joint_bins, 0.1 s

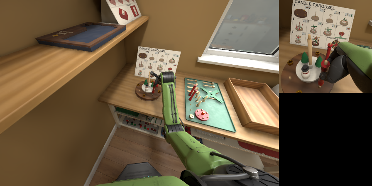R joints 34 4 97 -88 42, 656 -177 156, 23 33 -91, 83 -56 0, 4, tips 15 33 125, 16 60 126, 6 44 66, -10 41 60. Torso joints 668. Base. Camera 129 -8 642, 68 -6 -73, -9 -100 0

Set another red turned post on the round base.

126 128 127 130 128 0 128 128 128 128 128 128 128 128 128 128 128 128 128 128 128 128
